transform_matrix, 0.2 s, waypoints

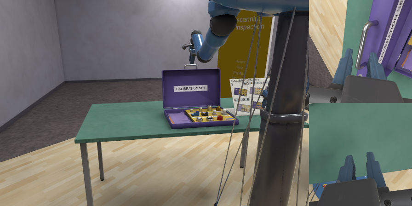R 416 -290 128, 34 0 -94, 0 -100 0, 22. L 793 142 410, 44 1 -90, -90 0 -44, 28. Base. Camera -932 660 594, 95 -12 -29, -13 -99 -1
right matrix: 0.939 -0.002 0.343 0.416 -0.002 -1.000 -0.002 -0.290 0.343 0.001 -0.939 0.128; gripper: 0.022
left matrix: 0.004 -0.897 0.442 0.793 -1.000 -0.002 0.005 0.142 -0.004 -0.442 -0.897 0.410; gripper: 0.028
base: 0.000 0.000 0.000

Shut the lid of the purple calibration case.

left matrix: 0.004 -0.901 0.435 0.802 -1.000 -0.005 0.000 0.142 0.002 -0.435 -0.901 0.391; gripper: 0.025
base: 0.000 0.000 -0.001
